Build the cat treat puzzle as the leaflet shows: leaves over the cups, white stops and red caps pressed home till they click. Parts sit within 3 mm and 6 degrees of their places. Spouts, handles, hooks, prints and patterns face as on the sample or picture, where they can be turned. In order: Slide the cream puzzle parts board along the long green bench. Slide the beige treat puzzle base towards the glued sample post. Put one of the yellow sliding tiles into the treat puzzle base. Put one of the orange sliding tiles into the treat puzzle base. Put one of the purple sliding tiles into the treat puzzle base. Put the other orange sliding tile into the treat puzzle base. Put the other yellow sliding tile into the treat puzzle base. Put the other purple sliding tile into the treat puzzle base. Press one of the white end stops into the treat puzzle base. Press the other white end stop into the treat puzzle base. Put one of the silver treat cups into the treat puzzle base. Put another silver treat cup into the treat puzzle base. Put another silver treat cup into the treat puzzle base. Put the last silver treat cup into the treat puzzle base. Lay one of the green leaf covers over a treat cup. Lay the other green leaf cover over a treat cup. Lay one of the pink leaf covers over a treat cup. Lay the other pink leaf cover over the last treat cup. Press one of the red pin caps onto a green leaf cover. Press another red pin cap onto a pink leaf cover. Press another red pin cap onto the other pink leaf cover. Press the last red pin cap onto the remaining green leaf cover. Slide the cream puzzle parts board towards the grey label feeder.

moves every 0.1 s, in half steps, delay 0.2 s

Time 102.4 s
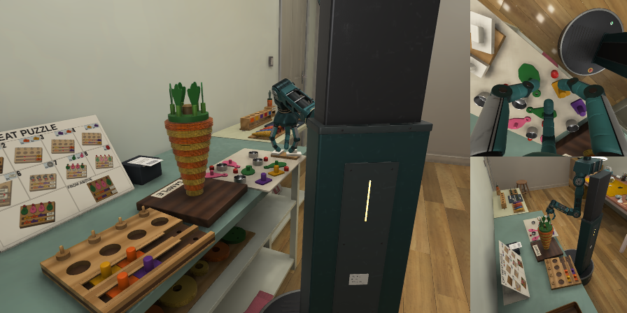C518 R545583531500600500460500409036t500474653i523513652m477513652e574544463

R466538464498532500500
R481538479498518500500
R491530491498508500500
R498516498
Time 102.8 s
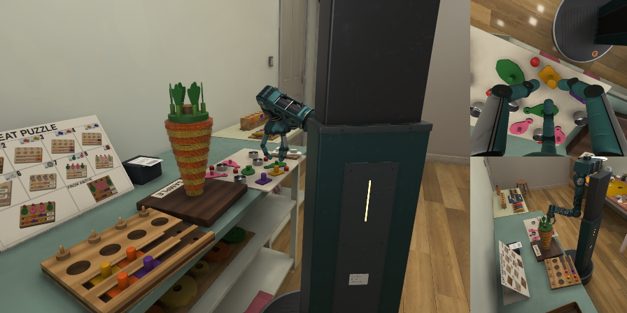C518 R537589523500600500439501421036t500474653i523513652m477513652e573544464

hold
hold
hold
R500512500500502500500t500506500i496497500m503498501
R500524498
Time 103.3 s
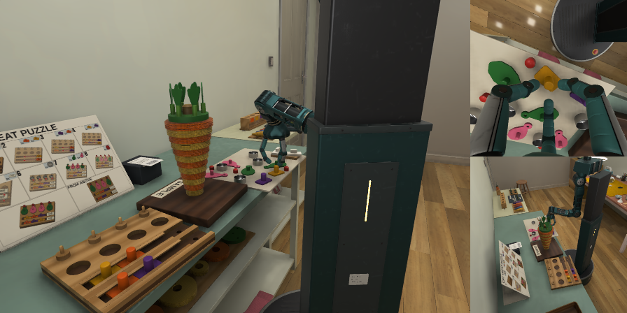C518 R537591522500600500438500421036t500474653i523513652m477513652e573544464

R500528498t500506500i496497500m504498500
R500526500t500506500i495497500m505497500
R500518500t500506500m505497500
R500510500t500506500i495497500m505497500
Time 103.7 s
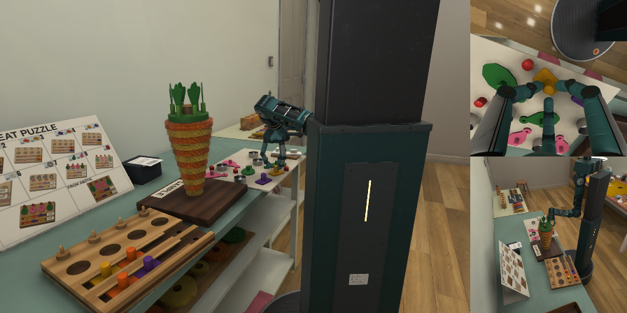C518 R537596522500600500437500422024t500481653i518510653m481511653e574544464

Rt500506500i495497500m505497500
Rt500501499i499499499m502499499
Rt500507496i491495495m509495495
R500498500t500513492i483490489m517490489
R500488500t500518490i478487486m522487486
